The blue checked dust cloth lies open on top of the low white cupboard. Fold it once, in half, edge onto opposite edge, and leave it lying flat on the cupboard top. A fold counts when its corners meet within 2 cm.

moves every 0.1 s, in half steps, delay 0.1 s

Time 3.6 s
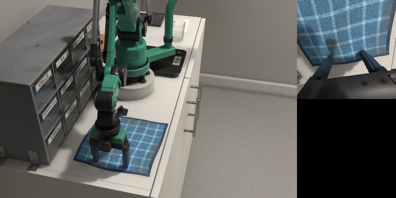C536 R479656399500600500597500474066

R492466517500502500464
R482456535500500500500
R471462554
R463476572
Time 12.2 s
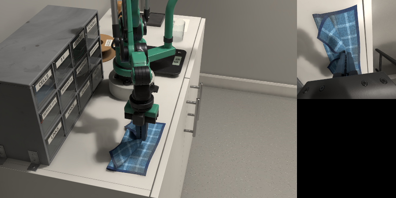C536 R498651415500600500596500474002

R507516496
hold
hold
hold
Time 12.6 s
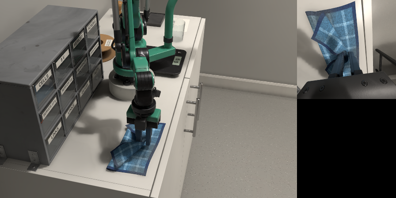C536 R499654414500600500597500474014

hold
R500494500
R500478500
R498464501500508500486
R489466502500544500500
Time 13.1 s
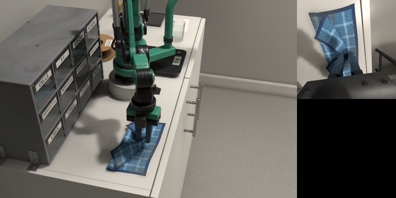C536 R499651414500600500596500473014

R477478505499584498500
R463490509499602498500
R452496514502606499500
R446500516502608499500
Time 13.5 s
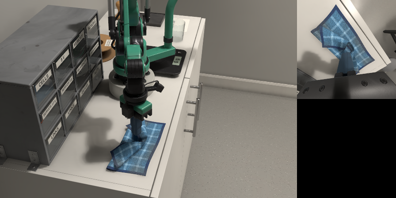C536 R492646416501600500556500417000

R446502516500608500500
R458502513501606502500
R474502507501598502500
R486502504500564500500
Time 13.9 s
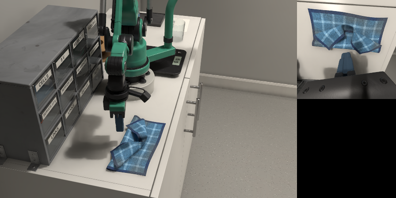C536 R483647419500600500490500400000

R494500502
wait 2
R500500500
hold
R503504501
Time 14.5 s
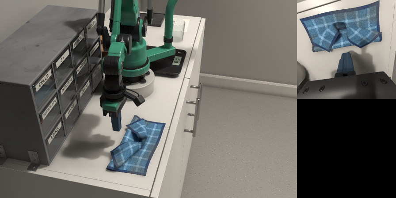C536 R482647419501600500472500404000

R517518501
R533534503
R530540502
R519538500
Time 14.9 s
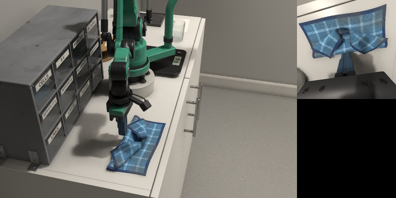C536 R487652420500600500473500404000

R509526499
R503514501
hold
R500502500
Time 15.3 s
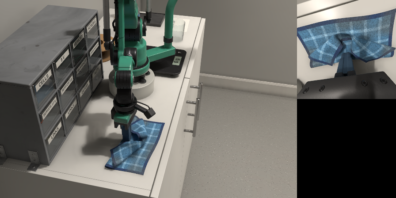C536 R488657420501600500473500404000

R500502500
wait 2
R512502497
R525502494
R540502491500498500500
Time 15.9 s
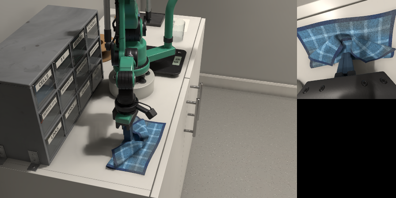C536 R490657419500600500473500404000

R550502489
R556502488500496500500
R555502486
R553502487
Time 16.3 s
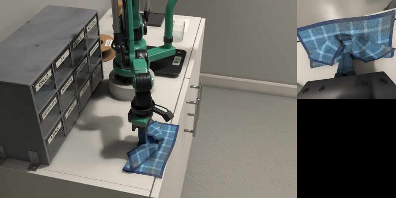C536 R500657417500600500475500403000

R555500489499498498500
R546500490
R532502491500498500500
R518502495
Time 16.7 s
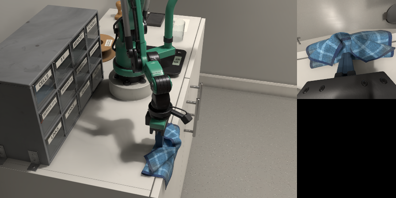C536 R510657414500600500476500403000

hold
hold
hold
hold
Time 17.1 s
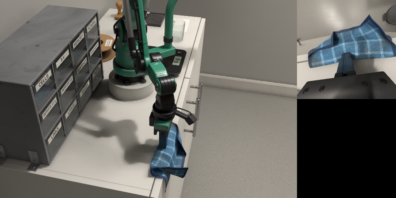C536 R512657414500600500476500403000

hold
hold
hold
hold
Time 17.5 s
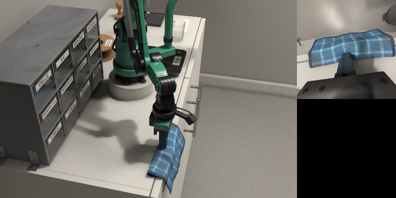C536 R512657414500600500476500403000

hold
hold
hold
hold
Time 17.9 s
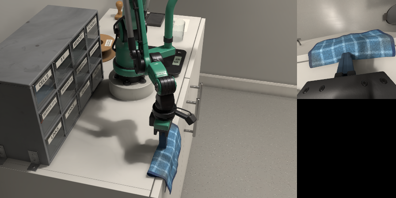C536 R512657414500600500476500403000

hold
hold
R488500503
R473500506
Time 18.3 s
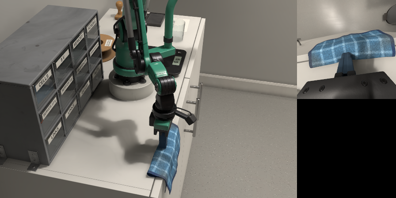C536 R511657414500600500476500403000

R459502510
R447502513
R440502515
R440502515
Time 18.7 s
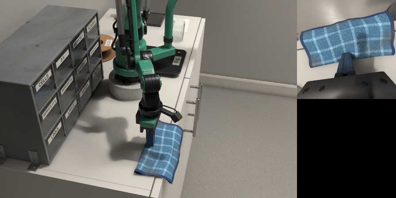C536 R502657416500600500476500403000

R439502513
R442502514
R454502510
R467502507
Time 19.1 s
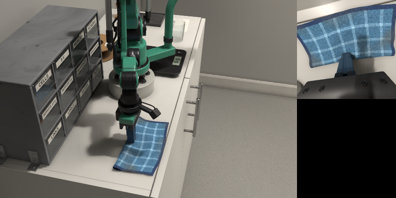C536 R490657419501600500476500403000

R482502505
hold
hold
hold
R499490498
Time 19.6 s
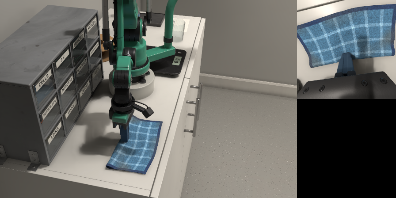C536 R487657420500600500476500403000

R499476498500498500540
R500458500500498500540
R504444500500500500540
R509434499500500500540
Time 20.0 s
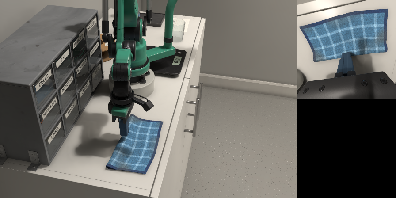C536 R487648420500600500477500403008

R513428499500500500540
R517426496500500500540
R520428494500500500528
R518440495
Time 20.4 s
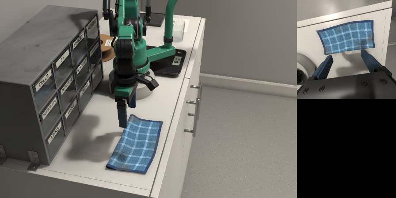C536 R490634419500600500477500403075

R517454496
R511474498
hold
hold
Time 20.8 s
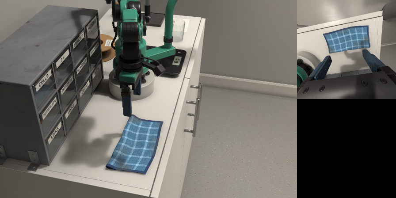C536 R493626418500600500477500403076

hold
hold
hold
hold
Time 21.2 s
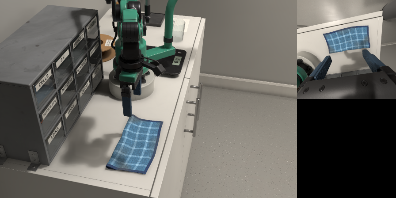C536 R493626418500600500477500403076

hold
hold
hold
hold
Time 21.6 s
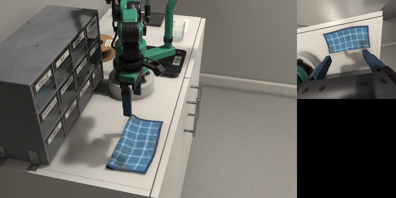C536 R493626418500600500477500403076

done
